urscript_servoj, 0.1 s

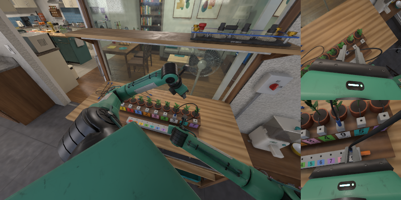R joints 62 -3 -98 98 19 -75 77, 473 237 80, 57 38 -72, 55 -83 0, 11. L joints 37 54 -22 130 56 -97 36, 543 302 291, 55 -12 -83, -20 -98 0, 29. Torso joints 766. Base. Head 51 43. Camera 108 67 682, 46 56 -69, 78 -63 0
servoj([1.0781, -0.0538, -1.7146, 1.7087, 0.3278, -1.3029, 1.3396]) # right
rq_move(229) # right
servoj([0.6505, 0.9400, -0.3813, 2.2717, 0.9847, -1.6843, 0.6209]) # left
rq_move(187) # left
set_torso([0.766])
set_base([0.000, 0.000, 0.0000])
set_head([0.8882, 0.7546])

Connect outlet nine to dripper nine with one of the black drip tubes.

servoj([1.0669, -0.0516, -1.7211, 1.6994, 0.3151, -1.2919, 1.3411]) # right
rq_move(255) # right
set_base([0.000, 0.000, -0.0003])
set_head([0.8871, 0.7546])
